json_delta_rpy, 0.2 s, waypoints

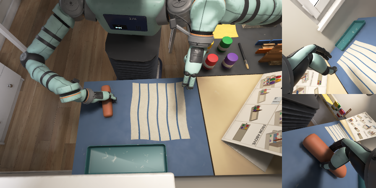R 481 -65 780, 0 0 -100, -31 95 0, 41, tips 13 12 105, 17 66 106, 3 66 105. L 458 254 1024, 0 0 -100, -100 0 0, 33, tips 13 -19 104, 18 -63 105, 4 -65 105. Base. Camera 719 161 1471, -39 -9 -92, -12 99 -4

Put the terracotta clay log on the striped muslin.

{"right": {"position": {"x": 0.0, "y": 0.1, "z": 1.7}, "grip": 0.32, "thumb": {"thumb_x": 3.9, "thumb_y": 43.4, "thumb_z": -18.0}, "index": {"index_x": 0.2, "index_y": -29.6, "index_z": -9.5}, "middle": {"middle_x": 1.3, "middle_y": -18.1, "middle_z": -5.0}}, "left": {"position": {"x": -0.2, "y": 0.5, "z": -0.3}, "grip": 0.49, "thumb": {"thumb_x": -0.8, "thumb_y": 5.3, "thumb_z": 0.3}, "index": {"index_x": 0.0, "index_y": -1.9, "index_z": 0.2}, "middle": {"middle_x": 0.0, "middle_y": -0.2, "middle_z": 0.1}}}
